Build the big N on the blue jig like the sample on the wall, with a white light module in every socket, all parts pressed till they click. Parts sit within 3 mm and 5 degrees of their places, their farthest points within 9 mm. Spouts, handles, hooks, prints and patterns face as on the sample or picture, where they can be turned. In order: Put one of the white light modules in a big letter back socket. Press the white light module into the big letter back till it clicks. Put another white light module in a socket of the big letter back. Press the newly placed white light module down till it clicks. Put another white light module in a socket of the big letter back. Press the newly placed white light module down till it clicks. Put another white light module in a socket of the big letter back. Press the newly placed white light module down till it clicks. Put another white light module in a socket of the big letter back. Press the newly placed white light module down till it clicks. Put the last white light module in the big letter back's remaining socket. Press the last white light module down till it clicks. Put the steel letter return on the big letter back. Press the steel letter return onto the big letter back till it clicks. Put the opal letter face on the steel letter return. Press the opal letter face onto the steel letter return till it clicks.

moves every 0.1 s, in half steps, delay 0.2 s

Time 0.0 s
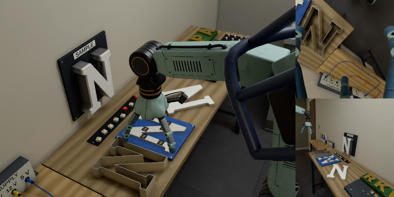C537 R494660415501600500466501406142t500418647i571541647m429541647e566586368

hold
B501499500
B502495499
B504490499
B506485498
B509481498
B511477497
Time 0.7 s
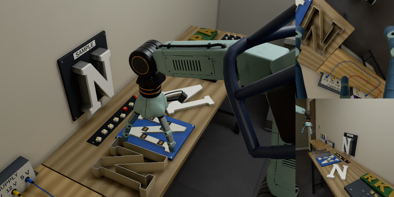C537 R494660417501600501466501406142t500418647i571541647m429541647e566586370

B512473497
B513470496
B514467496
B516465496
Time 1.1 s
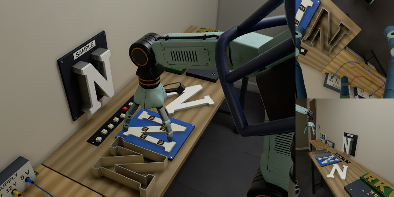C537 R494660428501600501466501406142t500418647i571541647m429541647e565586381

B516464496
B516463495
B516463495
B517463495
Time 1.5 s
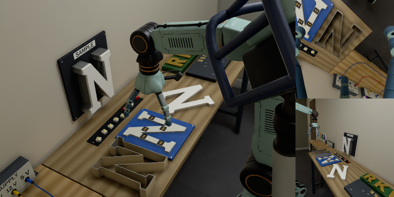C537 R494660446501600500464501407142t500418647i571541647m429541647e564586397

B516464496
B515466496
B514469496
B512472496
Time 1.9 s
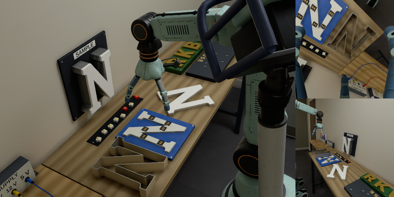C537 R494660464501600500463501407142t500418647i571541647m429541647e563586415

B511475497
B510479498
B508483498
B505488498
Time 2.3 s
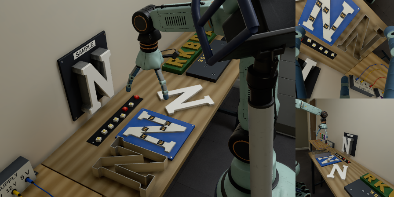C537 R494660479501600500462501408142t500418647i571541647m429541647e563586429

B503493499
hold
hold
hold
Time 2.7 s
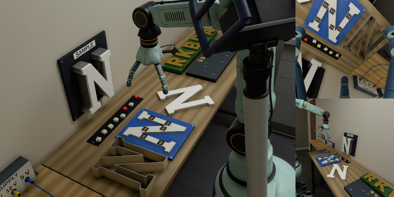C537 R494660486501600500462500408142t500418647i571541647m429541647e563586435

hold
hold
R490514505500498500500t500507500i494497500m506497500
R478532512t500512500i490494500m510494500
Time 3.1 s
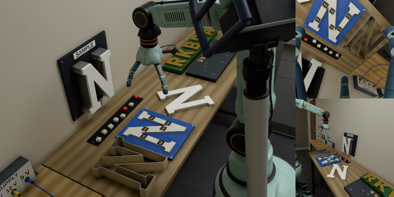C537 R494660485501600500462501408142t500418647i571541647m429541647e563586435

R462554522500496500500t500511500i490494500m510494500
R450570529500494500500t500509499i491495499m509495499
R445578531500492500500t500506500i491495500m509495500
R443580531499492502500t500505500i490495500m510495500
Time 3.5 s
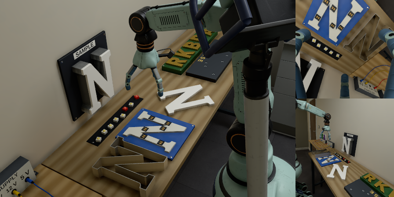C537 R489666488501600500463501407126t500429647i562535647m438535647e558587438

R443582531501492502500t500505500i490494500m510494500
R442582533501492502500t500507500i490494500m510494500
R442580533501492502500t500508500i490494500m510494500
R442582533501492502500t500508500i490494500m510494500
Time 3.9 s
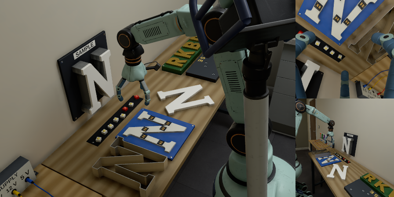C537 R477684495501600500469500405105t500436647i551530647m449530647e543592448

R443582531500492500500t500508500i490494500m510494500
R443582531500492500500t500508500i490494500m510494500
R442582533501492502500t500509500i489494500m511494500
R444578533501492502500t500511500i491495500m509495500
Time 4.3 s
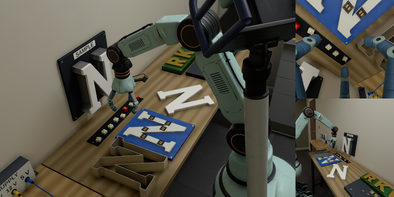C537 R465701502501600500475500403081t500446647i539523647m461523647e528600458

R444576533501492502500t500512500i495497500m505497500
R443574531501492502500t500512500i497498500m503498500
R453556525t500505500
R465534519501496502500t500508498i487492496m513492496
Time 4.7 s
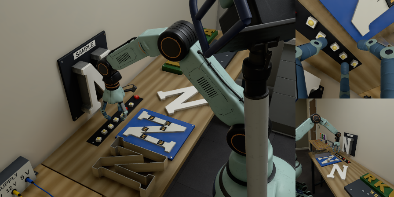C537 R452718509501600500481500402056t500458647i529517647m471517647e514613467

R483516509t500505500i499500500m501500500
Rt500510497i490494496m510494496
Rt500501501i505503502m495503502
Ri505503501m495503501
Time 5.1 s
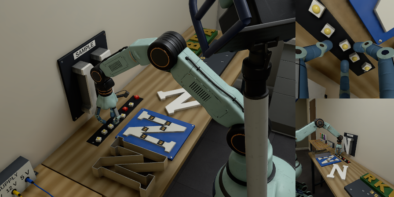C537 R445727513500600500484500401038t500468646i521512645m479512645e507623471

R500502500
R498508499
R497514497499498498500
R499512498
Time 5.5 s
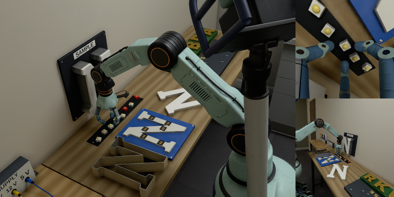C537 R445727513500600500484500401044t500469647i526515646m474515646e507622471

R500506500500498500500
hold
hold
R501510498t500505500i496498500m504498500
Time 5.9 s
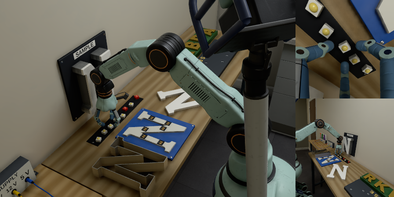C537 R444730513500600500485500401047t500469647i527516646m473516646e506624472

R501520498
R500524500t500506500i496498500m504498500
R500520500t500505500i496497500m504497500
Rt500505500i496497500m504497500
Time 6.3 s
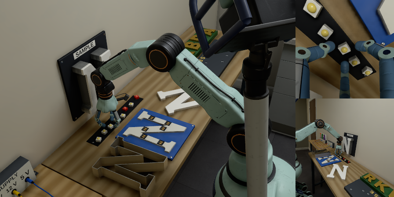C537 R444732513500600500485500401041t500472647i525515647m475515647e506625472

Rt500505500i496498500m504498500
R500500500t500505500i496498500m504498500
Rt500505500i496498500m504498500
Rt500505500i496498500m504498500
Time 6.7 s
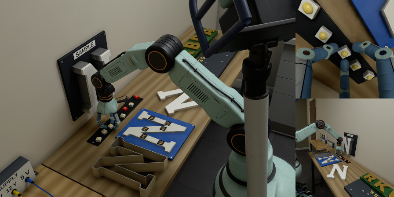C537 R444734513500600500485500401030t500478647i521512647m479512647e505626472

Rt500503500i496497500m502499500
Rt500500499i496497500m499500500
Ri496497500
Rt500502499i499500499m501498499
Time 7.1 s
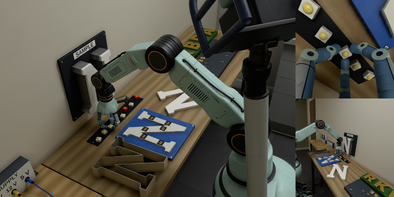C537 R444734513500600500485500401022t500483647i516509647m482511647e505626472

Rt500507498i495497497m509495497
R500498500t500511496i490494494m513492494
R505484497i489493494m513492494
R512466493t500510496i489494494
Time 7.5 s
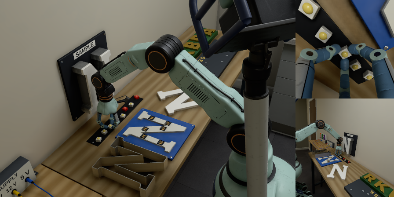C537 R444734513500600500485500401020t500483647i514508646m482511647e505626472

R530446484500498500500
R547438475500496500500
R567454464500494500500t500510495i489494494m513491493
R582478456500492500500t500511495m514491493
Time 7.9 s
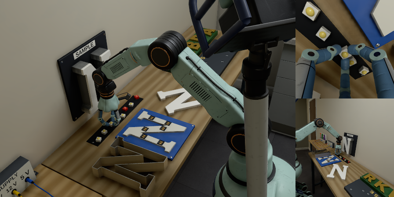C537 R447728511500600500486500401017t500485646i513507646m483511647e509620470

R589494454501492498500
R589500454499492498500t500512494i487493493m515490491
R587502455499492498500t500513493i486492492m516489490
R582504458501494498500
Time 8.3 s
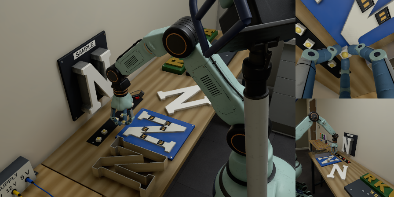C537 R464721502500600501491501400017t500485646i513507646m483511647e521606463

R562512467501496498500m516489491
R539518481498496499500
R517512493
hold
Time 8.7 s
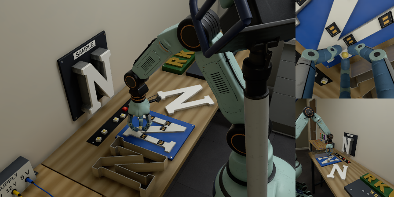C537 R481723493500600501496501400017t500485646i513507645m484511646e530599457

hold
hold
R498514499500502500500
R496526501
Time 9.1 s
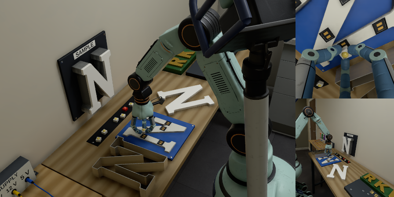C537 R483724492500600500497500400017t500485646i513507645m484511646e531599457

R498526501498502499500
R500520500
R500514500
R500508500
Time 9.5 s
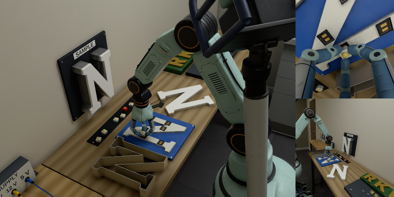C537 R483729492500600499495499400017t500485646i513507645m484511646e528600459

R500504500
hold
Ri487493493m515488491
hold
Rt500510495i490495495m512491494
Rt500503498i496498498m504497498
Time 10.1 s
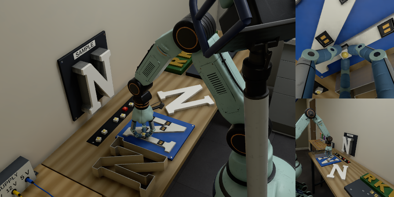C537 R483730492500600499495499400017t500485646i513507645m484511646e527601460

Rt500499500i501500500m499501500
Rt500497500i503502500m498502500
R500502500t500495500i504502500m496502500
Rt500487500i512507500m490505500
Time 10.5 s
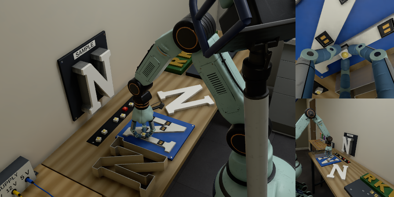C537 R483730492500600499495499400020t500484646i514508646m482512647e527601460

Ri510506501m491504500
Rt500493500m496501500
Rt500496501
hold
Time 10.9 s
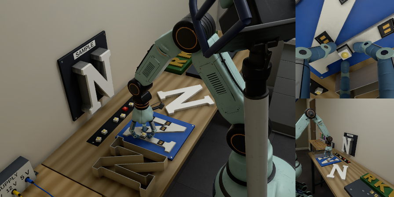C537 R483731492500600499495499400040t500474646i523513646m474516647e527601460

R500498500t500496501
R500490500
R501480498t500496501
R499478481502500501500t500499501
R498482466t500501500
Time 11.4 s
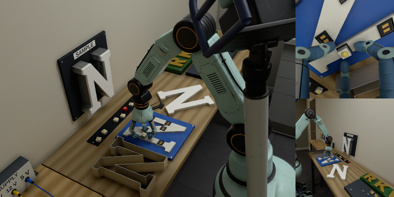C537 R483730492500600499496499400042t500471646i525514646m475515646e527601459

R496490463
R497500474
R500512487500500500500
R499522496
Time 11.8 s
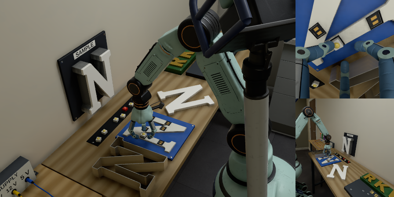C537 R482726486500600500496500400042t500470647i525514646m475515646e530598455

R500530500
R502538501
R502538499t500501501
R502530494t500500503
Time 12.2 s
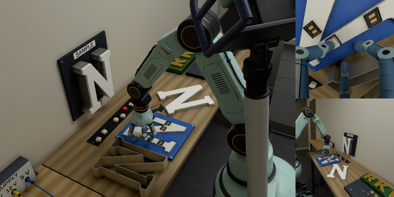C537 R482728485499600501495501400043t500470646i525514646m475515646e529599455

R501504490
R499482489t500498504
R498482493t500500503
Rt500501501
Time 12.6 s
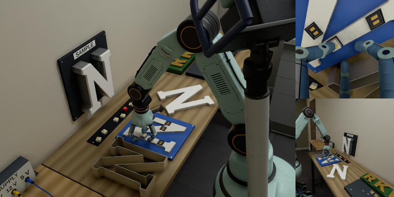C537 R482728485499600503495503400042t500471646i525514646m475515646e529599455

Rt500501499
hold
R498498501
R490488505
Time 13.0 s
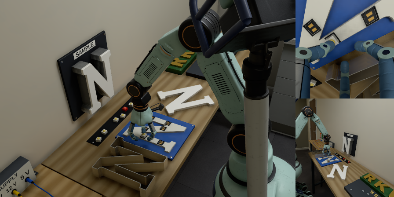C537 R482726484500600501496501400042t500471648i525514646m475515646e530598454

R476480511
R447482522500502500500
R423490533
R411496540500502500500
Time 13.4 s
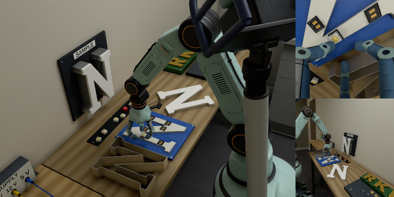C537 R480724486500600500495500400042t500471647i525514646m475515646e530598454

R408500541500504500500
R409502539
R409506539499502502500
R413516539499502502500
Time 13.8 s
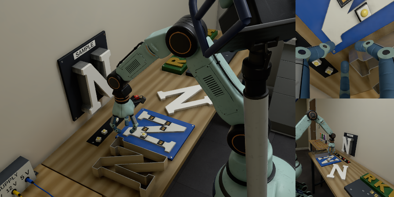C537 R462722494501600500493500400042t500471647i525514646m475515646e520606460

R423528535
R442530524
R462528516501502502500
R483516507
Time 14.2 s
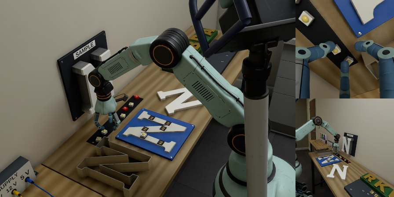C537 R443725502501600499492499400042t500471647i525514646m475515646e508619466

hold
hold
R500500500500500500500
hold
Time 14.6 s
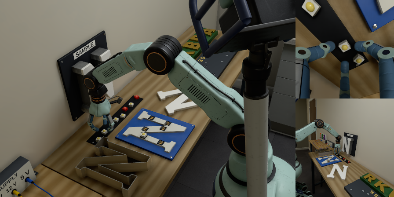C537 R438729504500600500491500400042t500471647i525514646m475515646e504624467

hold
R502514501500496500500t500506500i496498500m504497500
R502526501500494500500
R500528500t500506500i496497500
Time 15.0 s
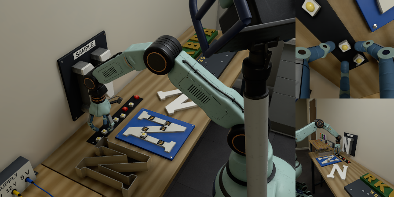C537 R438729504500600500491500400042t500471647i525514646m475515646e504624468

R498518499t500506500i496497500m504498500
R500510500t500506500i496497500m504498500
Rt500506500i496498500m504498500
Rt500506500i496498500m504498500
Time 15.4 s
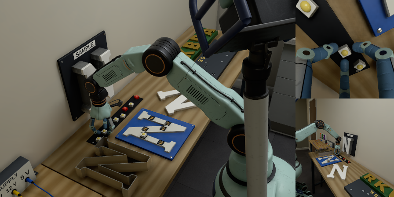C537 R438734504500600500494500400030t500478647i521512647m479512646e503626468

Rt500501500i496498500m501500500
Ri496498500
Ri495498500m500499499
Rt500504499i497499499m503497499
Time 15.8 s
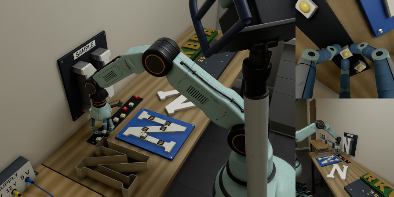C537 R438734504500600500494500400022t500484647i516509647m482512647e502627468

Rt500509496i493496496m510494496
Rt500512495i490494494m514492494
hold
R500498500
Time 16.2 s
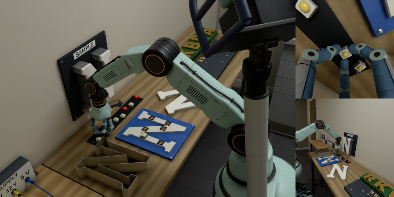C537 R438734504500600500494500400020t500484647i514508647m482511647e502627468

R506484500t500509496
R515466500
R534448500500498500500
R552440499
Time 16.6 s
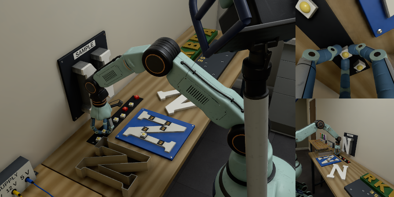C537 R438733504500600500494500400018t500485647i513508646m483511647e503626468

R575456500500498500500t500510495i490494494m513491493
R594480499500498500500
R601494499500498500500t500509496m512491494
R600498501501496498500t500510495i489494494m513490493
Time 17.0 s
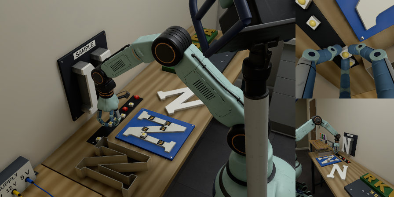C537 R450723504499600500495500400018t500485647i513508646m483511647e512614466

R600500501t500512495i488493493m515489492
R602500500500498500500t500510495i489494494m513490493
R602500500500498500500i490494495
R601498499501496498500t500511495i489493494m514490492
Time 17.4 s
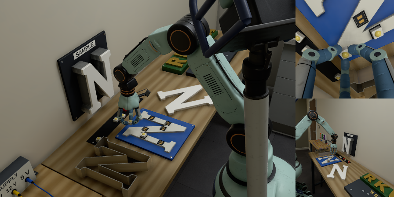C537 R471722504499600500497500400018t500485646i513508646m483511647e524604463

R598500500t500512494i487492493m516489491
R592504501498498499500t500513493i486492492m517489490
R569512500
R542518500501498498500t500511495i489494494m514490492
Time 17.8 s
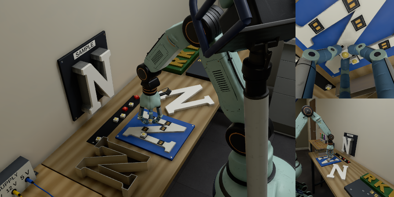C537 R493722503499600500499500400017t500485647i513508646m483511646e536597460

R518514501t500509496i491495495m512491494
Rm511491494
R500500500i491495496
hold
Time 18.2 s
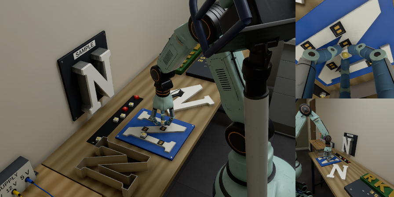C537 R504725503499600500500500400017t500485646i513508646m483511646e539596460

R500502500
R501512498501502502500
R502522494503502505500
R502524494
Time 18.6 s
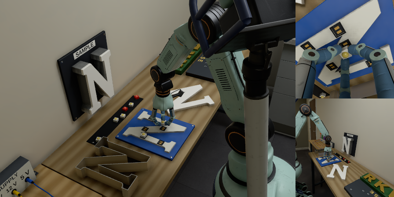C537 R504725503499600500500500400018t500485647i513508646m483511646e539596460

R501520498
R500514500
R500510500
hold
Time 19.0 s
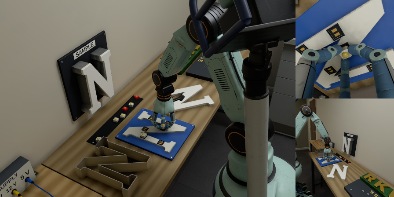C537 R504729503497600501500501400018t500485647i513508646m483511646e537597461

hold
Rt500508496i493496496m510493495
Rt500503499i497498499m503498499
Rt500499500i501501500m499501500
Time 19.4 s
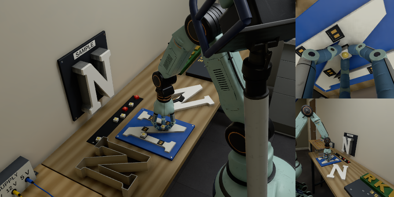C537 R504731503497600501500501400018t500485647i513508646m483511646e536598462

Rt500497500i503502500m497502500
Rt500495500i505503500m496502500
Rt500486499i512507500m490505499
Rt500488500i510505501m492504500
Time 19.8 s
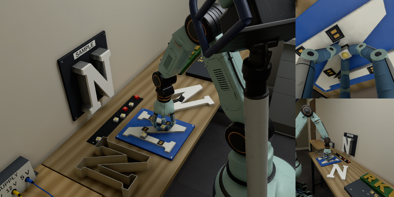C537 R504731503497600501500501400022t500483647i515509646m480512647e536598462

Rt500492500m497501500
hold
Rt500496501
R499498502
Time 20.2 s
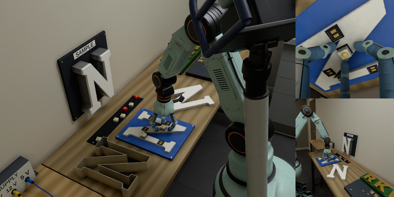C537 R504731502497600501500501400041t500474646i525514647m473516646e536598462

R500488500t500499500
R501478496t500501500
R499478481499502498500t500501500
R498482466498500493500
